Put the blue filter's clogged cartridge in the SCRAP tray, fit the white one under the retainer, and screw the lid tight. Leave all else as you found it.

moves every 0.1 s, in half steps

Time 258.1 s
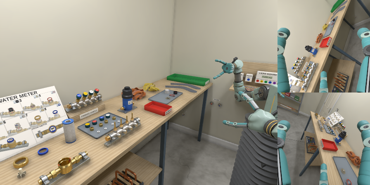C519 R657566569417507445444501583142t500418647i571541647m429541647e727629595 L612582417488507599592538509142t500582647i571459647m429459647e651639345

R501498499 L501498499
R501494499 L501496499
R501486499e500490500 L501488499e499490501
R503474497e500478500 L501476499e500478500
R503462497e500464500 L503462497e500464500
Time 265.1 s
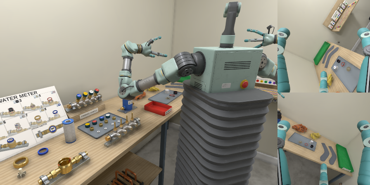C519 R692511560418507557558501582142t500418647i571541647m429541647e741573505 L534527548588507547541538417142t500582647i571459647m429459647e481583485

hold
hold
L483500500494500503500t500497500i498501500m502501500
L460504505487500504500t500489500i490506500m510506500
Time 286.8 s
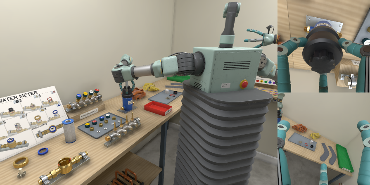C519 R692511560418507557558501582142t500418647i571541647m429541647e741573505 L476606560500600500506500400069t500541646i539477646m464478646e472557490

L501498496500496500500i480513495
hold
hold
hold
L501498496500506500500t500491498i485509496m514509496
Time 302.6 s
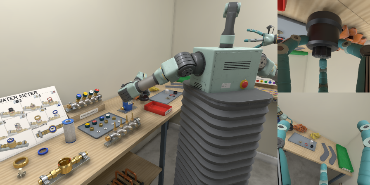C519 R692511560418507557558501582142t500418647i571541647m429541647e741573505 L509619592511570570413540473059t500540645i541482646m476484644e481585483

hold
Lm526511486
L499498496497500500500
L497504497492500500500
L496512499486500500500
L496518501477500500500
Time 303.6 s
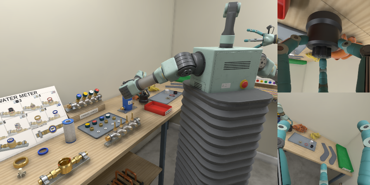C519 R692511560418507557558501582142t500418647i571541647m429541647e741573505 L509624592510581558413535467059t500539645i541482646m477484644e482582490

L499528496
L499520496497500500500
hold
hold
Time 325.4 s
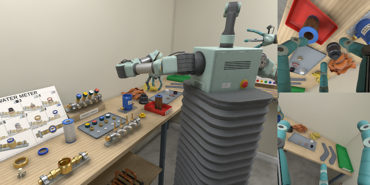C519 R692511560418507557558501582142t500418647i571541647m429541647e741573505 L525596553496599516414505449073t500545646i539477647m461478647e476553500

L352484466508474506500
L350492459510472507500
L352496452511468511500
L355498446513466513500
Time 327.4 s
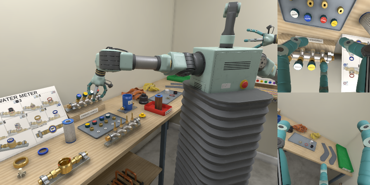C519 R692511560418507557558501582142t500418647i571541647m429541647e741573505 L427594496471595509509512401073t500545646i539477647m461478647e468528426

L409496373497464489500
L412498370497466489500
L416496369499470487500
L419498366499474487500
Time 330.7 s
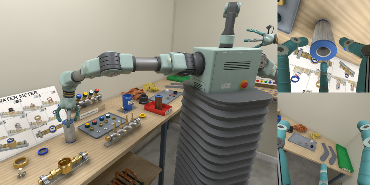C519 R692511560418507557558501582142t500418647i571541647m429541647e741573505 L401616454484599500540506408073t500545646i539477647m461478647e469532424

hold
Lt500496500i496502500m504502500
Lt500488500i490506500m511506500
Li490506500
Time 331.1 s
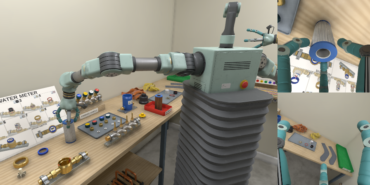C519 R692511560418507557558501582142t500418647i571541647m429541647e741573505 L401617453484599500540507408061t500538647i534480647m467481647e469532424

Lt500488500i489506499m511506499
Lt500498500i496502499m504502499
Lt500493497i489507496m510506496
Lt500487495i482512493m518510493
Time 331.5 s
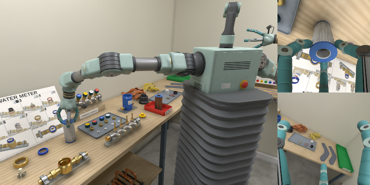C519 R692511560418507557558501582142t500418647i571541647m429541647e741573505 L401617453484599500540506408052t500534646i530482647m471484646e469532424

Lt500484494i479513491m521512491
Lm519511492
Lm519510492
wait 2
L501478499
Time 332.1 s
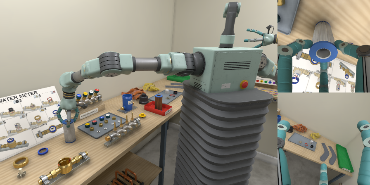C519 R692511560418507557558501582142t500418647i571541647m429541647e741573505 L401617453484599500540507408051t500534646i530483646m472484646e469532424

L501456499
L503422500500502500500
L504396501500504500500
L510372510500508500500e516468473
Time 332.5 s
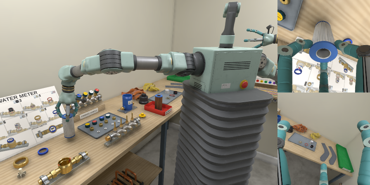C519 R691511560418507557558501582142t500418647i571541647m429541647e741573505 L401606454484599500539506408050t500534646i530483646m472484646e470529422

L518360521500512500500
L534364546499516499500
L547378565499520499500
L564406591499522499500
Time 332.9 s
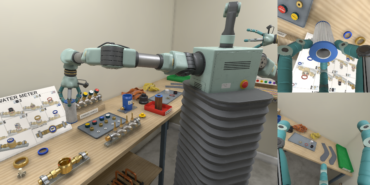C519 R692511560418507557558501582142t500418647i571541647m429541647e741573505 L406587461484599501531506405050t500534646i530483646m472484646e472523419

L575434608499526499500
L582462618500530497500
L588480624500534497500
L588490627500536497500i480513492m518510493
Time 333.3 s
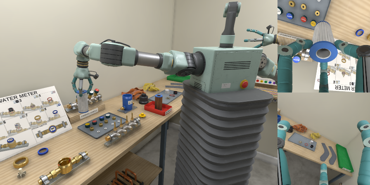C519 R692511560418507557558501582142t500418647i571541647m429541647e741573505 L418581478485599502516505401050t500533646i530483646m472484646e471521421

L589496628500538497500
L589498628500542497500
L589498628500544497500
L588498627501546499500
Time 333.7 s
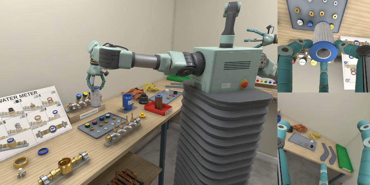C519 R692511560418507557558501582142t500418647i571541647m429541647e741573505 L432580498487599505495504400050t500534646i530483646m472484646e468525429

L588498627501544499500
L588498627501544499500
L588498627501542499500e478594614
L589496628501540499500e485580624
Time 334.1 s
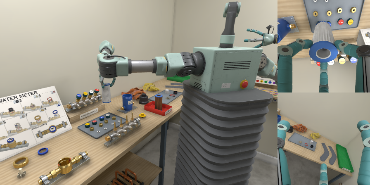C519 R692511560418507557558501582142t500418647i571541647m429541647e741573505 L445581517490599508472505404050t500534646i530483646m472484646e464538443

L589496628503536500500e493562627
L591496630501532501500e499536627
L589496628501530501500t500484495i481514492e503510626
L589496628501526501500e509496626
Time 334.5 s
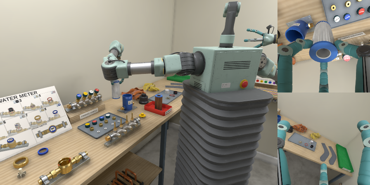C519 R692511560418507557558501582142t500418647i571541647m429541647e741573505 L459581536491599510456505410050t500534646i530483646m472484646e463545461

L587496625501524501500e514492623
L582496618501520501500e519488616
L574498607503516500500e522486605
L559502585501512499500
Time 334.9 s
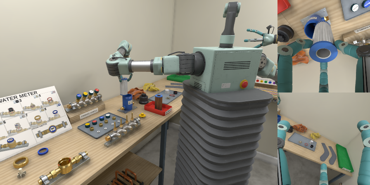C519 R692511560418507557558501582142t500418647i571541647m429541647e741573505 L471581554492599511447505415051t500534646i530483646m472484646e466544479

L545504563501508499500
L528504537
hold
hold
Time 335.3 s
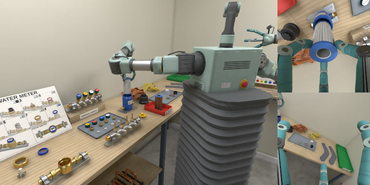C519 R692511560418507557558501582142t500418647i571541647m429541647e741573504 L476582561492599512445505417051t500534646i530483646m472484646e468543487

hold
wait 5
L499498496
hold
hold
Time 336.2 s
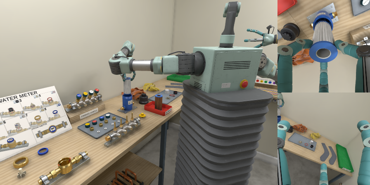C519 R692511560418507557558501582142t500418647i571541647m429541647e741573504 L476582561492599512445506417051t500534646i530483646m472484646e468543487

L499510499
L499526499
L499540499
L499552499
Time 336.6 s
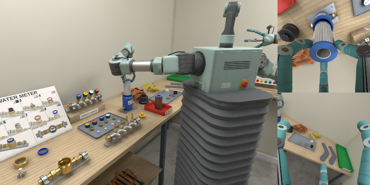C519 R692511560418507557558501582142t500418647i571541647m429541647e741573504 L476586561492599512445506417051t500534646i530483646m472484646e468545487

L499566499
L500580497
L500590497m517511493
L500592497
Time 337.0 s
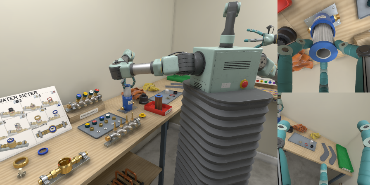C519 R692511560418507557558501582142t500418647i571541647m429541647e741573504 L476598561493599512445506417051t500534646i530483646m472484646e469551485

L500580497501500501500
L500566497
L500552497
L500542497
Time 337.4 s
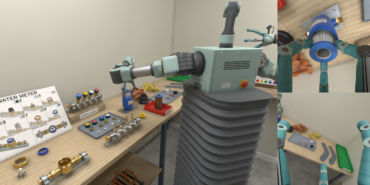C519 R692511560418507557558501582142t500418647i571541647m429541647e741573504 L476609561492599512445506417051t500534646i530483646m472485646e470557484

hold
L500514497
hold
hold
hold
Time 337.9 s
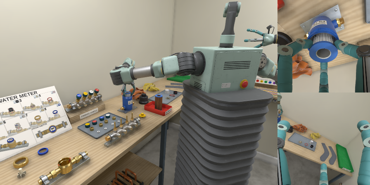C519 R692511560418507557558501582142t500418647i571541647m429541647e741573504 L476611561492599512445506417051t500534646i530483646m472484646e470559484

Lt500488496i485511494m513508496
Lt500496499i495504499m504503499
Lt500501500i501500500m499500500
Lt500502500i502499500m498499500
Lt500503500i503498500m498498500
Lt500504500i504498500m497498500
Lt500507500i506497500m493495500
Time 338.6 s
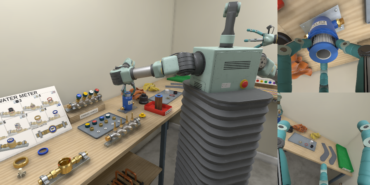C519 R692511560418507557558501582142t500418647i571541647m429541647e741573504 L476612561492599512445506417058t500538646i533481647m469483646e470559484

Lt500505500i504497500m494496500
Li505497500
hold
L499494499i501499500
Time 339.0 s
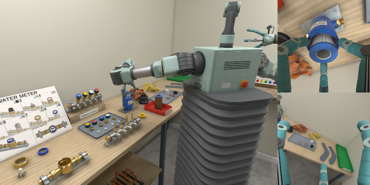C519 R692511560418507557558501582142t500418647i571541647m429541647e741573504 L476611561492599512445506417069t500542646i538478646m463479646e470559484

L499478499
L500458497
L503434494500502500500
L509418489
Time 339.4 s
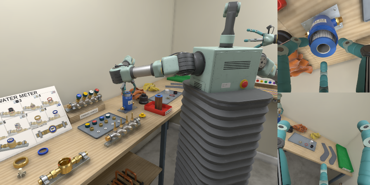C519 R692511560418507557558501582142t500418647i571541647m429541647e741573504 L476606561492599512444506417069t500542646i538478646m463479646e470557484

L526416469501506501500
L546424447504508504500t500497500i497502500m503502500
L567442420507512510500t500489500i490506500m510506500
L584462400508516511500t500489500i490506500
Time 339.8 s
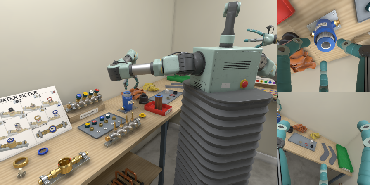C519 R692511560418507557558501582142t500418647i571541647m429541647e741573504 L482595553489598515441506420058t500536646i533481647m468482646e467551480

L593482389503520509500t500489500i490506500m510506500
L597504385494524500500t500496500i496502500m503502500
L593534392483526491500t500496499i494503498m506503498
L584564403476528487500t500498500i498501500m502501500
